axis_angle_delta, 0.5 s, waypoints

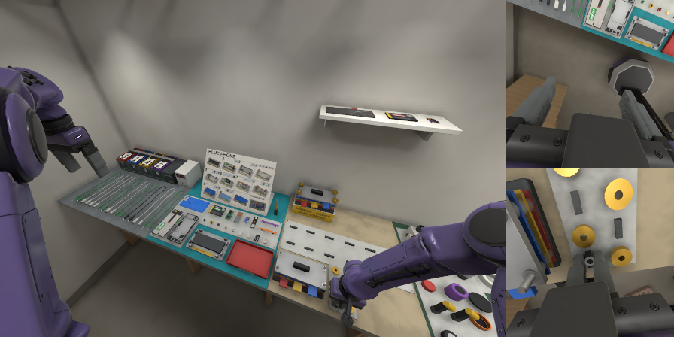R 387 -238 18, 0 0 -100, -14 -99 0, 15. L 416 569 468, 0 0 -100, 0 -100 0, 94. Base. Camera 135 18 765, 78 17 -60, 21 -98 0

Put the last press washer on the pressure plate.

right position: 0.0 0.0 3.5; gripper: 1.2
left position: 0.0 0.0 0.0
base: 0.0 0.0 0.0
